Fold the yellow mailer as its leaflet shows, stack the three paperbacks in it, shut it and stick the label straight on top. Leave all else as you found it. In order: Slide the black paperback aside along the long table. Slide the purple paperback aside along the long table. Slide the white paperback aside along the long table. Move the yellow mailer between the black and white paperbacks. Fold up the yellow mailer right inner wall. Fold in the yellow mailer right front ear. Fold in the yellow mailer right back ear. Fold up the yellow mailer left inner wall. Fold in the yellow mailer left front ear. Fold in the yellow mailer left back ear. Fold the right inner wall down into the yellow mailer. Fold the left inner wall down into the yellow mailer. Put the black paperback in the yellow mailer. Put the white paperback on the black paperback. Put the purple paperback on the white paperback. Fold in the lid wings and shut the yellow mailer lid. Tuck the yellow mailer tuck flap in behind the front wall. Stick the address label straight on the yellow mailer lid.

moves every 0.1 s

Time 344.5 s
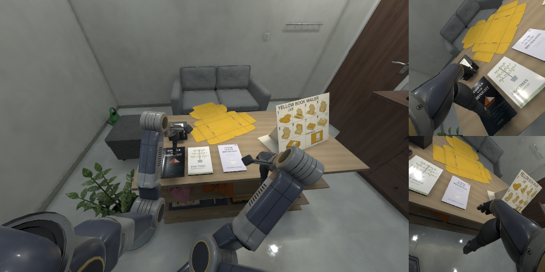C542 R557615323500600500516500599096t515488623i521606624m504606625r487607622l472604602e509611260 L472616364500600500484500401096t515512623i521394624m504394625r487393622l472396602e457624291 E510542

R500500499 L500499499
Lt500501499i500498499
R501499499 Lt500508497i500491496m500495498r500498499
Lt499515492i500484491m500490494r500492495l499495497
Lt501520487i500479485m500482487r500485490l499489492
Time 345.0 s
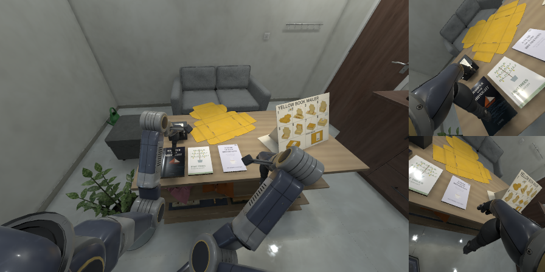C542 R557615323500600500516500599096t515488623i521606624m504606625r487607622l472604602e509611260 L472616364500600500484500401096t515520620i521388621m504389623r487390620l472394601e457624291 E510542

Lt501516487i500484488m500482486r500483488l498483485
Lt499509491i500491490l499487488
Lt499505495i500495495m500494495r500492494
Lt500501498r500495495l499496495
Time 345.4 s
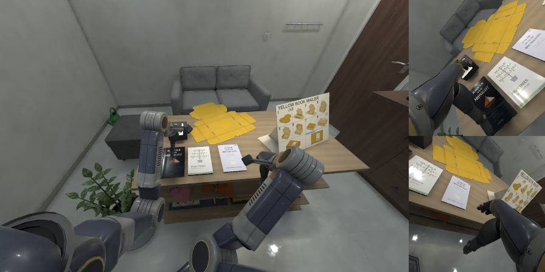C542 R557615323500600500516500599096t515488623i521606624m504606625r487607622l472604602e509611260 L472616364500600500484500401096t515536607i521371608m504371609r487373608l470378587e457624291 E510542

Li500499499
L501499499
L503497500501503500500l500499499
L507493502503507501500e495497505
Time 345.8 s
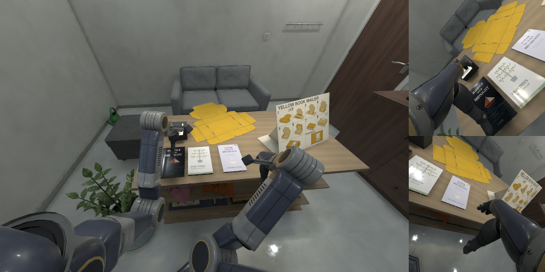C542 R557615323500600500516500599096t515488623i521606624m504606625r487607622l472604602e509611260 L472616364500600500482500402096t515536606i521370607m504370608r487370604l469375584e457624292 E510542

L509490504504511502500e490495508
L512487506505515502500e487492510
L514484506506519503500e483489512
L515484504506522504500e479488512
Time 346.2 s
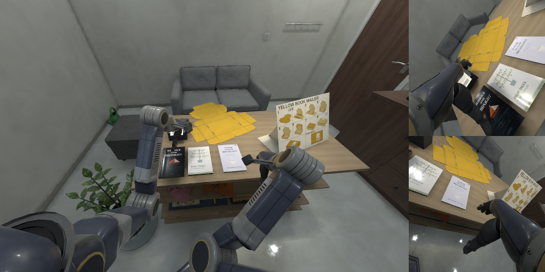C542 R557615323500600500516500599096t515488623i521606624m504606625r487607622l472604602e509611260 L477610367497600508460506409096t515536606i521370607m504370608r487370604l469375583e451620296 E510542

L515485503506524504500e475486512
L514488501506525505500e470484512
L511491498505527506500e467482510
L507496494504527506500e464480508
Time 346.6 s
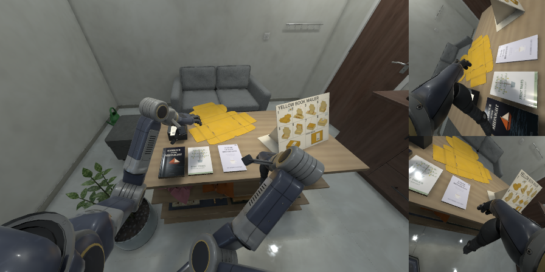C542 R557615323500600500516500599096t515488623i521606624m504606625r487607622l472604602e509611260 L483605369493598518427508432096t515536606i521370607m504370608r487370604l469375583e438613301 E510542

L503502491502526506500e461478504
L497508489499525506500e460476501
L491511487497523505500e459474497
L485515486495520503500e460475493
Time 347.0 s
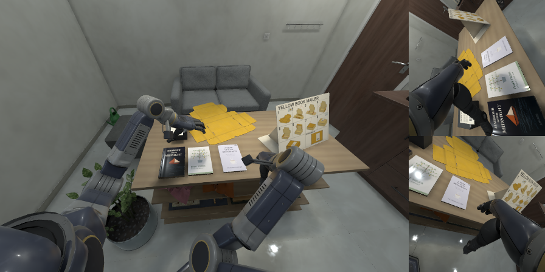C542 R557615323500600500516500599096t515488623i521606624m504606625r487607622l472604602e509611260 L482608365492597521407500464096t515536606i521370607m504370608r487370604l469375583e420603301 E510542

L480517485494517502500e462475490
L477518484493513500500e464475487
L475517484492510499500e468476485
L474515485492507498500e473478485
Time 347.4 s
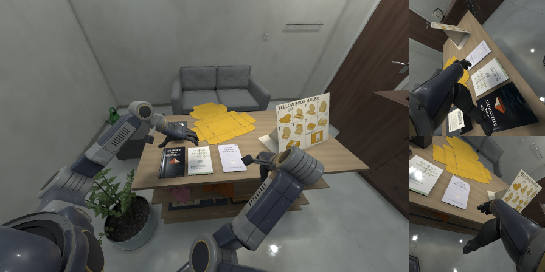C542 R557615323500600500516500599096t515488623i521606624m504606625r487607622l472604602e509611260 L472616358494599512401496486096t515536606i521370607m504370608r487370604l469375583e404592295 E510542

L476513486492504497500e477481485
L478511488493502497500e481482487
L481508490495501498500e485485488
L486506492496500498500e490490491
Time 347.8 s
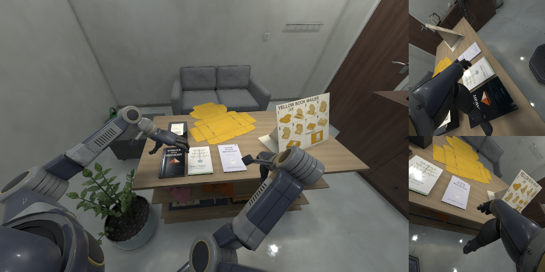C542 R557615323500600500516500599096t515488623i521606624m504606625r487607622l472604602e509611260 L462622352499600502400499490096t515536606i521370607m504370608r487370604l469375583e395584289 E510542

L491504494e494494494
L496501497e497496498
hold
hold
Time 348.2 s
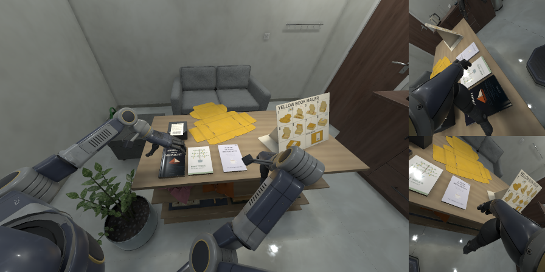C542 R557615323500600500516500599096t515488623i521606624m504606625r487607622l472604602e509611261 L460623351500600500401500490096t515536606i521370607m504370608r487370604l469375583e393582287 E510542

hold
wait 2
L501499498
hold
L501498498
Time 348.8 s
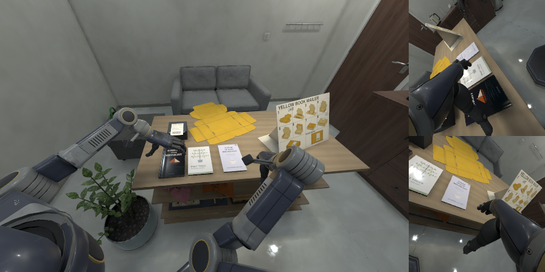C542 R557615323500600500516500599096t515488623i521606624m504606625r487607622l472604602e509611261 L460622351500600500401500490096t515536606i521370607m504370608r487370604l469375583e393582287 E510542

hold
L501499499
L501500499
R501504499e500504499 L501504499e501505501
R501512499e500512499 L501512499e501513501
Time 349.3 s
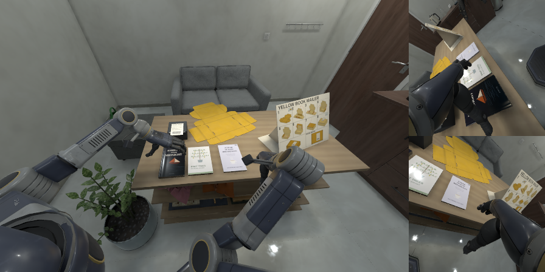C542 R557615323500600500516500599096t515488623i521606624m504606625r487607622l472604602e509612260 L460623351500600500401500490096t515536606i521370607m504370608r487370604l469375583e393582287 E510542

R500519499e500519499 L501518499e501519501
R500522499e500522499 L501521499e501521501
R501520499e500521500 L501519499e500520501
R501514499e500516503 L501514499e500516501
